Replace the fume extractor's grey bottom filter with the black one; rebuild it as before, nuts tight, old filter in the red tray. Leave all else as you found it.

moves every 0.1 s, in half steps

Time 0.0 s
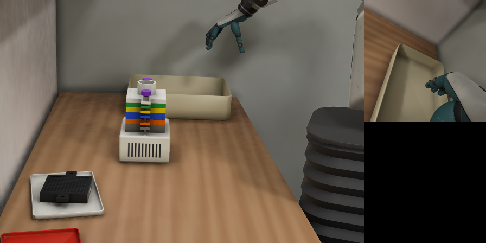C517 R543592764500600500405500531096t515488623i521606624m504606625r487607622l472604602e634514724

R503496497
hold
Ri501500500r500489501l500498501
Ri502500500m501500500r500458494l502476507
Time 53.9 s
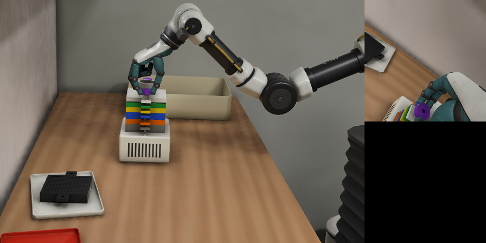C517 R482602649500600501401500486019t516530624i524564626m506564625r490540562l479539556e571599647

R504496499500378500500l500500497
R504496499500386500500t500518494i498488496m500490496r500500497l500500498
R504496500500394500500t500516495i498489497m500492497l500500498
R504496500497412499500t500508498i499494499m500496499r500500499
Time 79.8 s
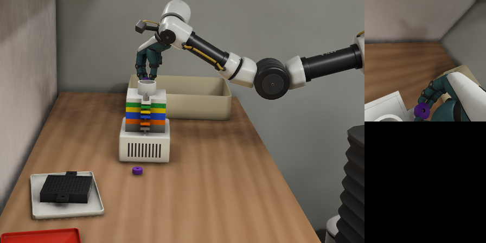C517 R481603683500600500434500575019t516530624i524565625m506565625r490540563l479539557e568593655

R504494500500386500500i499488497m500489496r500500497l501501498
R504494500500384500500l500500498
R504494499501382502500t500518494r500500497l500500498
R504494499501380502500t500516495i498490497m500491496l500500498
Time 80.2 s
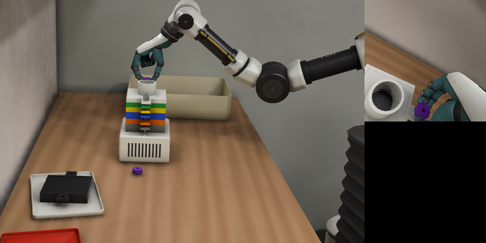C517 R481603684500600500400500507019t516531624i525564626m506565625r491540560l479540555e571596670

R504494499498396501500t500507499i499496499m500496499r500500499l500501500
R504494499498418501500t501499500i500501500m500501500r500500502l500500501
R506494498498454501500t501497500i500503500m500503500r500500502
R506496498498494501500t500496500i500505500m500505500
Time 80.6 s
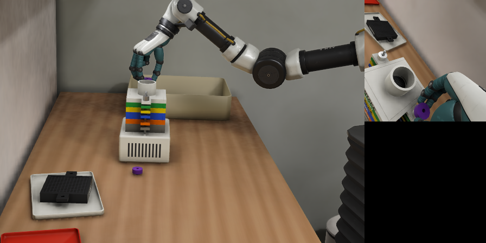C517 R481603684500600500412500452023t516529624i525566626m506567626r491540561l479540555e570588676

R504496499500540500500
R503496497500574500500t500498500
R502496495500600500500t500498500i500502500r500500502l500500502
R502496495500612500500t499498500l501499502
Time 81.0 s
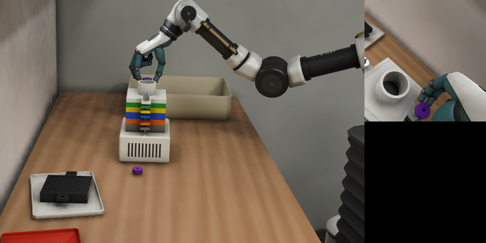C517 R481603684500600500400500492030t516526624i524570626m506571626r491540561l479540556e572595672

R503496497500616500500i499501500l501499503
R503496497500616500500t499498501r500500502l500500502
R501496497500616500500l500500502
R501494497502614499500t500502500i500496499m500497499r499501503
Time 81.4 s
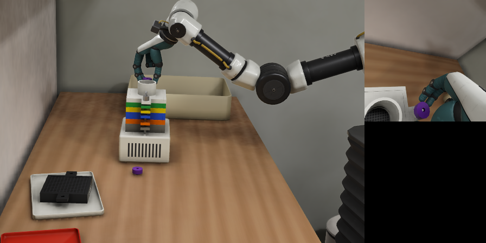C517 R481603683500600499424501565033t515523625i523571626m506571626r491540564l479539558e569595658

R501494497502602499500t500506500i500494500m500494500l500500501
R503494497502584499500t500506500
R504496499502548499500t500505500i500496500m500495500
R506496498502508499500t500502499i500499499m500499499
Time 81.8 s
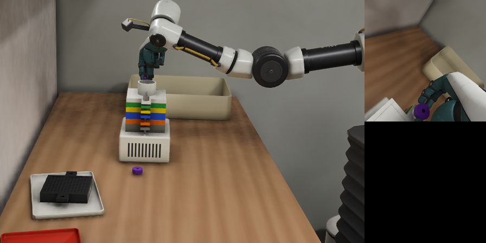C517 R481602683500600500471500596023t515528625i524566626m506566626r490540566l479539560e564581650

R506496498500466500500t501509497i499495498m500495497r500500498l500500498
R506496500500434500500t501515495i499492498m500493497r500500497l501500497
R504496500500410500500t501516495i499491498m500491497
R504494500500394500500t500516495i499491498r500500497l501501497
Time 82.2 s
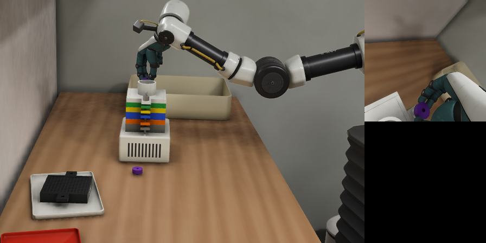C517 R481603683500600500445500584020t516531624i524566625m506565625r490540564l479539557e567592654

R504494499500386500500t500518494i498490497m500491496r500500497
R504494499501382502500l500500498
R504494499501380502500t500519494i498489497m499490496r500500497l500500498
R504494499500382500500l500500498
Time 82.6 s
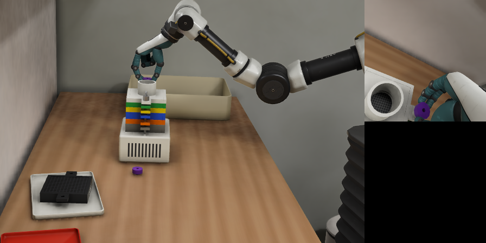C517 R481603683500600500401500512019t515531624i524565625m506565625r490540561l479540555e571597669

R504494499500392500500t500509498i499494499m500495499r500500499l500500499
R504494499498408501500t500499500i500499500m501500500r500500502l500500501
R504494499498438501500t501497500i500502500m501502500r500500502
R504496499498470501500t501496500i500504500m500504500
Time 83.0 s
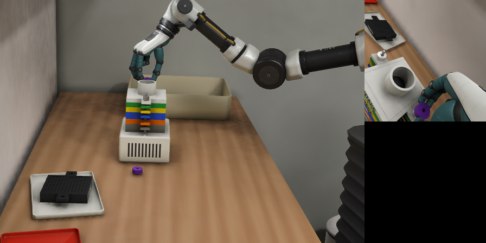C517 R481602684500600501412500452023t515529624i524567626m506567625r490540561l478540554e570588676

Ri500504500
Rt500498500
Rt500497500r500500502l501500502
Rl501499503
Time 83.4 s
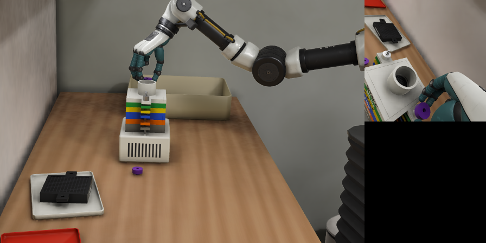C517 R481602684500600500414500449029t516526624i524570626m506570625r490540562l478540555e570587677

R501496497500510500500t500497501r500500502l501499504
R501494497500524500500m500501500r500500502
R503496497500552500500r500500502l500500502
R505496496500580500500r500500502
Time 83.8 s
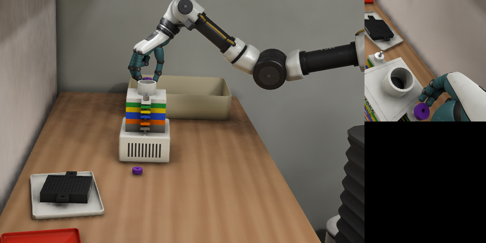C517 R481602684500600500407500464032t515523625i524570626m506571626r490540565l479539559e571590676

R505498496500600500500
R502494495500612500500
R500494496500616500500
R500496496500618500500
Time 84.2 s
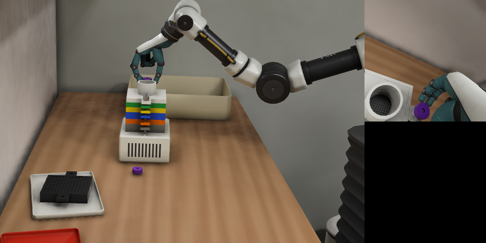C517 R481602683500600499406500535033t515523625i524570626m506571626r490540566l479539559e570597664

R503496497502616499500
R504496499502612499500t500507500i500494500m500495500
R504494499502598499500
R503494497502576499500t500507500i500494500m500495500
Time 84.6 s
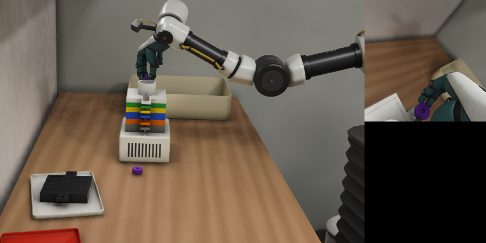C517 R481603683499600499455500590024t515528625i524567626m506567626r490540566l479539559e566587652

Rt500502499i500498499m500499499
R504494499502500499500t501507498i499495499m500497499r500500499l500500499
R504496500500460500500t502513496i498492498m500494498r500500497l500500497
R504494500500432500500t502518494i498490497m500492497l501500497
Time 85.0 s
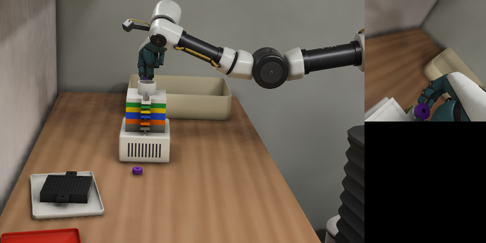C517 R481602683500600500462500592021t515530624i524565626m506566625r490540565l478539558e565584651

R504494500500410500500t502518494i498490497r500500497
R504494499500396500500t501520494i498488497m500492497r500500497l501501498
R504494499500386500500t501521493i498488496m500491497l501501498
R504494499500384500500r500500497l500500498
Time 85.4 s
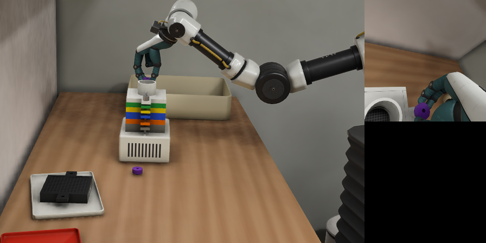C517 R481602683501600500412501548019t516531624i524565626m506565625r490540561l479540555e570596661

R504494499501382502500t501520493r500500497l500500498
R504494499498382501500t501517494i499489497m500492497
R504494499498392501500t501508498i499495499m500496499r500501500
R504494499498412501500t500499500i499500500m500500499r500500502l500500501
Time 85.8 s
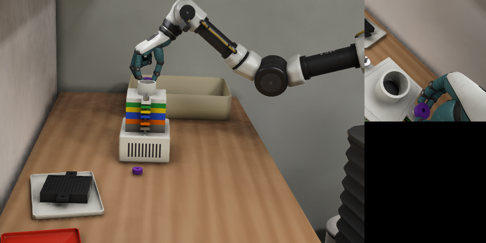C517 R481602684500600501402501481019t515531624i524565626m506565625r490540558l479540553e571592674

R504494499498448501500t500498500i499502500m500502500
R503496497498488501500t500496500i500504500m500504500
R503496497498532501500t500494500i500505500m500506500r500500502l501500502
R504496499500568500500t500494500m500506500l501499503
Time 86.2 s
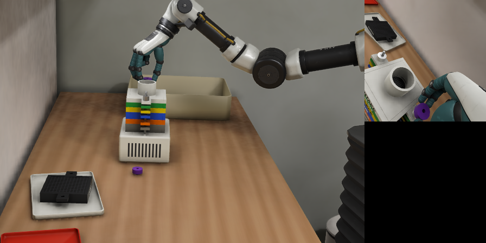C517 R481602683500600500409500459028t516526624i524569626m506569625r491540561l479540555e570589676

R504496499500594500500t500496500m500502500r500500502l500499504
R503496497500610500500t500499500i500500499r500500502l500499502
R502496495500616500500r500500502l500500502
R502496495500618500500r500500502
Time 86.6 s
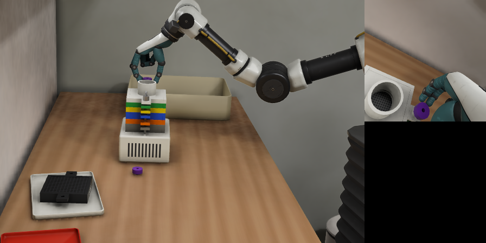C517 R481602683500600499404500528033t515523624i524571625m506571625r491540563l479539558e571597666

R503496497502616499500
R501496497502614499500r499500502l500500501
R501494497502604499500t500505500i500497500m500495500
R501494497502588499500
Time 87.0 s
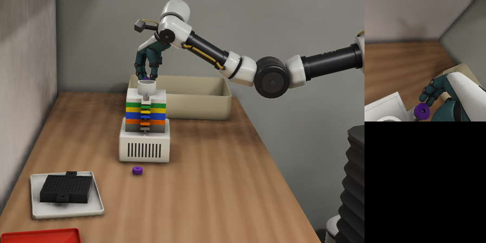C517 R481602683499600499449501586031t516524624i524570625m506570625r490540566l479539560e566588653

R504494499502556499500t499505500
R506496498502516499500t499504500i500497500m500495500
R506496500500476500500t500504500i500497501
R504496500500442500500t500503500i500497501m500499500
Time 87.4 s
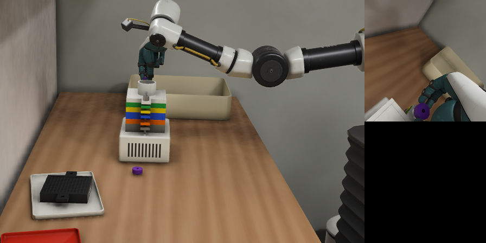C517 R481602683500600500465500594022t515529625i524567625m506565626r490540566l478539560e565583650

R504496499500418500500t500504499i500499500m500498499
R504498499500402500500t500513496i499496498m500495497r500501498l501501498
R504498499500390500500t501520493i499492497m500491496r500500497
R504496499501384502500t501520493i499491497m500490496l501500497
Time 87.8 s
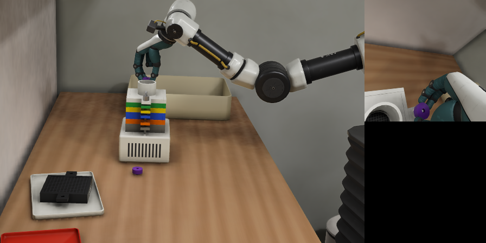C517 R481602683500600500417501556020t516531624i524566625m506564625r490540564l479540558e569595660

R502496499501380502500r500500497l501500497
R502496499500382500500i499490497r500500497
R502496499500388500500t500513496i499493498m500493498r500500499
R502496499498404501500t500503500i500499500m500498500r500500501l500500501
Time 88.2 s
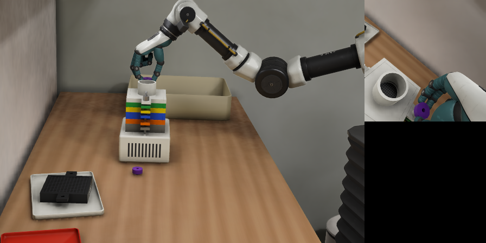C517 R481602684500600501401500489019t516531624i524566625m506564625r490540561l479540556e571593673

R503496497498430501500t500499500i500502500m500502500r500500502
R503496497498472501500t500497500i500504500m500504500
R503496497498514501500t500496500i500505500m500505500l500500501
R504496499500556500500i500503500
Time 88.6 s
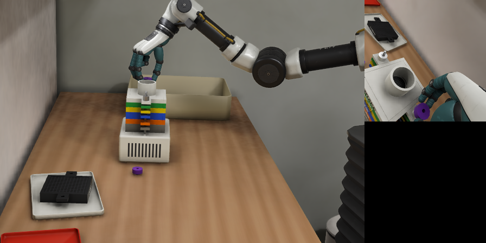C517 R481602684500600500410500456026t516527624i524570625m506568625r490540563l479540557e570588676

R505496496500584500500i499500500
R505496496500604500500t500498500i500499500r500500501l500500501
R503496497500614500500t500498500r500500502
R501496497500618500500t500498500m500501500l500500501
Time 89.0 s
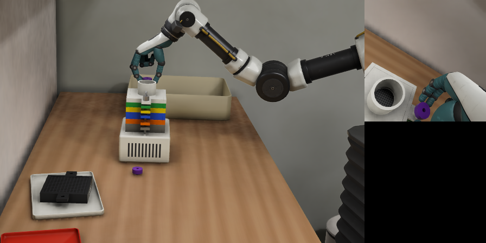C517 R481602683500600499402500519030t516525624i524570625m506570625r490540564l478540558e571597668

R501494497502618499500r500500502l501500501
R501494497502616499500
R501494497502610499500t500505500i500496500m500495500l501500501
R503494497502596499500
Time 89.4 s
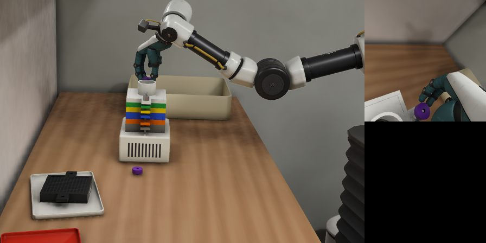C517 R481602683500600499444501583030t516525624i524569625m506570625r490540566l479539559e567590654

R504494499502572499500t499505500i499496500
R504494499503532501500t499504500i499496500m500496500
R504494500502492499500t500501500i499500500m500499500
R504496500500454500500t502508497i500497499m500496498r500501499l500500499
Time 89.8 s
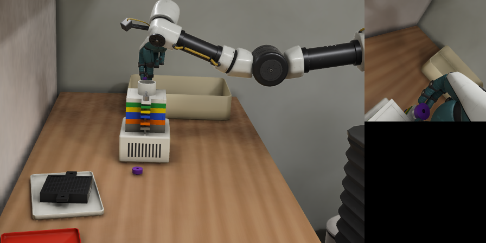C517 R481602683500600500468500595022t515528625i524566625m506566626r490540566l479539559e564582650

R504496500500428500500t502515495i499494498m500493497r500500497l500500497
R504496499500406500500t501519494i499491498m500492497
R504494499500394500500t501520494i499491498m500492497r500500497
R504494499501386502500r500500497l501501498
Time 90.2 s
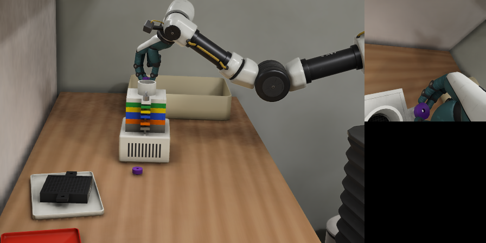C517 R481602683501600500421501561019t516530624i524566625m506564625r490540563l479540557e569594658

R504496499501382502500i499490497m500491497l501501498
R502496499500382500500r500500497l501501498
R502496499498384501500t501516495i499491497m500492497l500500498
R504496499498398501500t500507498i499496499m500497499r500500499l500499500
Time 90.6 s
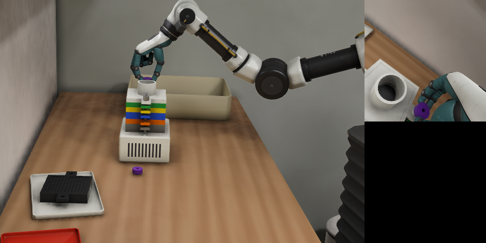C517 R481602684500600501400501496019t516531624i524565625m506564625r490540560l479541554e571594673

R504494499498418501500t500499500i500501500m500501500r500500502l500500501
R503494497498448501500t500497500i500503500m500503500r500500502
Rt500496500i500505500m500505500
Rt500497500
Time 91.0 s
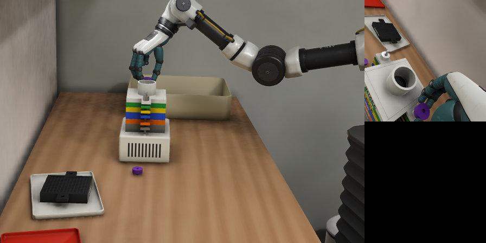C517 R481602683500600500414500449025t516527624i524568625m506567625r490540561l479540555e570586676

R504496499500500500500i500502500
Rt500497500r500500502l500500502
hold
R504496499500504500500m500501500r500501503
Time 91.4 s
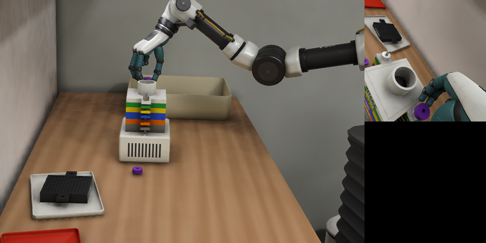C517 R481602684500600500414500448031t516524624i524571625m506570625r490540563l479540557e569586676

R504496499500512500500r500500502l500500502
R504496499500532500500r500500502
R503496497500560500500
R503496497500586500500l500499501
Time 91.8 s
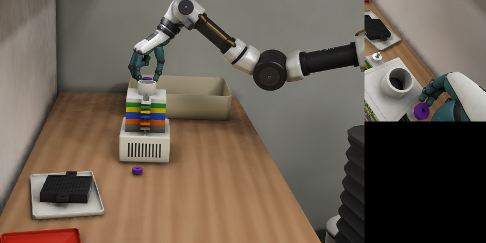C517 R481602684500600500405500468032t515524624i524571625m506571625r490540565l478540558e571591675

R503498497500606500500
R503496497500614500500
R502496495502616499500
R502494495502616499500
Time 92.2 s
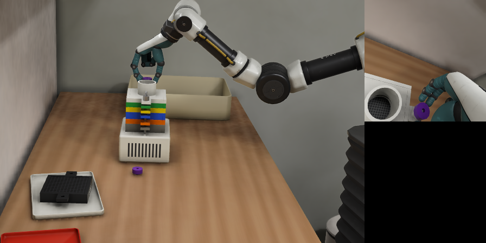C517 R481602684500600499405500531032t515524624i524571625m506571625r490540565l478539559e570596663

R501496497502616499500
R501496497502608499500t500504500i500496500m500495500
R504494499502592499500
R504494499502566499500i500496500m500495500
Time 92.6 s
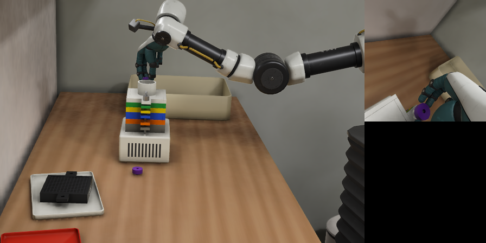C517 R481602683500600499459500591026t516526624i524568625m506567625r490540565l478539559e565585651

R504494499502528499500t499503500i500496500m500495500
R504496499500488500500t500499500i500496500
R504496499500450500500t501505499i499498500m500498499
R504496499500426500500t501512497i499496499m500495498r500500498l501500498
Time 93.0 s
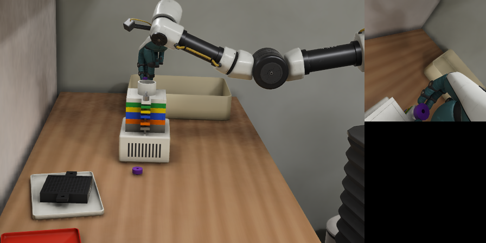C517 R481602683500600500459500591023t515527624i524565625m506564625r490540565l478539559e565585651

R504496499500406500500t501518495i498493498m500493497r500500497
R504496499500392500500i499492497m500493497l501500497
R504496499500382500500t501518495i499490497m499491497r500500497
R504496499500382500500t501519494i499489497m499490496r500500497l500500498
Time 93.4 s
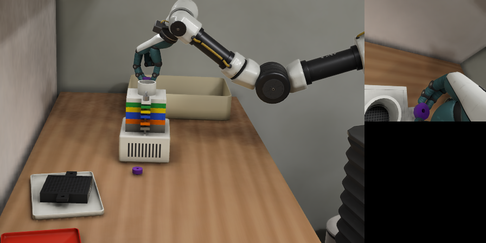C517 R481602683501600500410500543019t515530624i524565625m506563625r491540562l479539556e570596662

R504496499500382500500l500500498
R504496499498384501500t501515496i499491498m500492497r500500498
R504496499498400501500t500506499i499497499m500497499r500500501l501500500
R504496499498420501500t500499500i500501500m500501500l500500501
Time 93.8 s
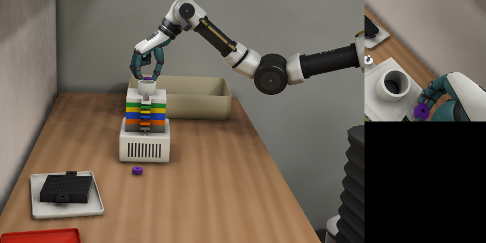C517 R481602684500600500405500468020t515529624i524564625m506563625r491540560l479540555e571591675

R504496499498460501500t500497500i500503500m500503500
R506496498500500500500t500495500i500505500m500505500l500500501
R506498498500544500500
R503496497500578500500t500498500i500502500
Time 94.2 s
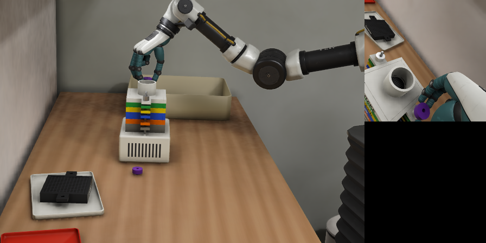C517 R481602684500600500407500462029t515525624i524569625m506568625r491540562l479540556e571590676

R503496497500600500500t500499500i500501500m500502500r500500502l500500502
R503496497500612500500t500499500m500502500
R503498497500616500500
R501496497500616500500m501501500r499500502l500500502
